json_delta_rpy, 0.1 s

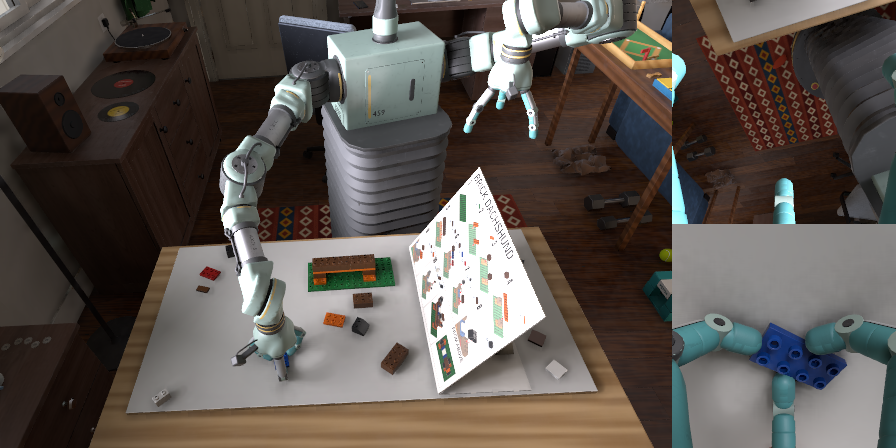R 599 -443 10, 0 0 -100, -100 3 0, 35, tips 0 -26 131, 22 12 131, -22 12 131. L 342 175 353, 0 0 -100, 0 -100 0, 142, tips 0 82 147, 71 -41 147, -71 -41 147. Base. Camera 1138 -413 906, -71 16 -68, 26 96 -5

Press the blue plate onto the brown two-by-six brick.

{"right": {"position": {"x": -1.3, "y": 0.4, "z": 8.1}, "rotation": {"roll": -0.3, "pitch": 0.4, "yaw": 0.5}, "grip": 0.14}}
